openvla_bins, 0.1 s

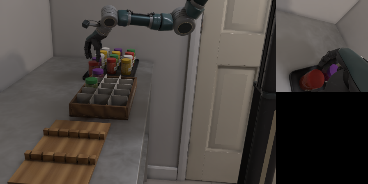R -206 -159 1365, -4 93 36, -64 -30 70, 56, tips 14 11 124, 24 82 125, 6 82 126, -10 40 66, -22 39 60. Base. Camera 446, 3 -93 -36

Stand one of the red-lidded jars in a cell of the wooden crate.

127 134 130 128 127 128 147 128 128 128 128 128 128 128 128 128 128 128 128 128 128 128 128 128 128
